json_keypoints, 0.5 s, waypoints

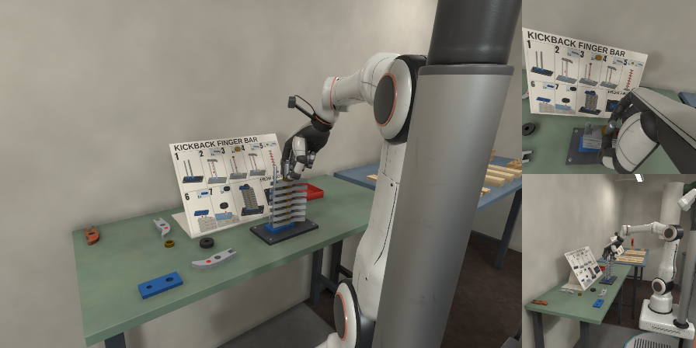R 496 -151 170, -5 34 -94, 93 -33 -17, 11, tips 25 44 155, 25 88 156, 9 64 89, -15 61 79, -32 59 72. Base. Camera -156 380 451, 79 -53 -30, -55 -84 2
{"arm": {"points": [502.3, -191.3, 283.0, 481.9, -145.7, 172.8, 510.5, -156.1, 167.5], "thumb": [25.4, 43.7, 155.0], "index": [25.3, 87.7, 155.6], "middle": [9.2, 64.0, 89.1], "ring": [-14.8, 61.4, 78.9], "little": [-32.0, 59.3, 72.3]}, "base": [0.0, 0.0, 0.000]}

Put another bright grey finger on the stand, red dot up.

{"arm": {"points": [500.7, -195.8, 310.3, 470.1, -146.5, 202.0, 519.1, -164.2, 193.0], "thumb": [21.1, 27.4, 162.9], "index": [22.1, 105.5, 165.6], "middle": [9.2, 60.7, 99.7], "ring": [-14.7, 57.9, 87.5], "little": [-30.6, 58.0, 77.6]}, "base": [-0.2, 0.0, 0.000]}
